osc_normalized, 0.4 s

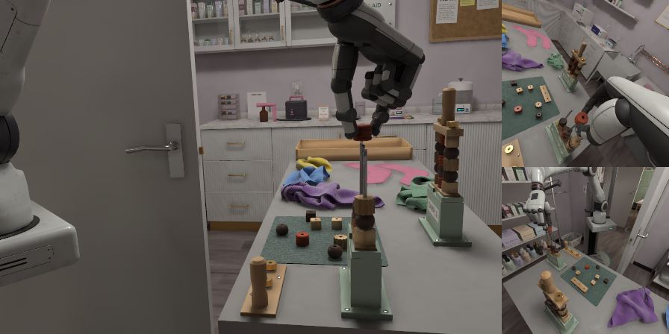R 531 -505 1104, 4 13 -99, 96 -29 0, 13, tips 21 43 176, 22 90 177, 9 64 90, -14 60 80, -31 59 72. Base. Camera -71 -904 1187, 65 74 -20, 74 -67 -5

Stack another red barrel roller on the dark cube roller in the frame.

[-0.004, -0.019, -0.051, 0.000, 0.000, 0.000, 1.00, 0.000, 0.000, 0.000, 0.000, 0.000, 0.000, 0.000, 0.000, 0.000, 0.000, 0.000, 0.000, 0.000, 0.000, 0.000, 0.000, 0.000, 0.000]
